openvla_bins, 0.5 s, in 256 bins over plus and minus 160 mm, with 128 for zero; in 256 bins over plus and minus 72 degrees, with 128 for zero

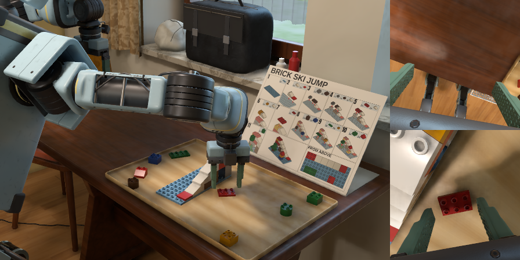R 88 147 1362, -2 92 40, 99 -3 10, 60. L -329 -179 1582, -2 92 39, 80 25 -55, 110. Base. Camera 711, 2 -92 -39

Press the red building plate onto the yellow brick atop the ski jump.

128 142 134 128 128 128 138 128 128 128 128 128 128 255 128 128 128
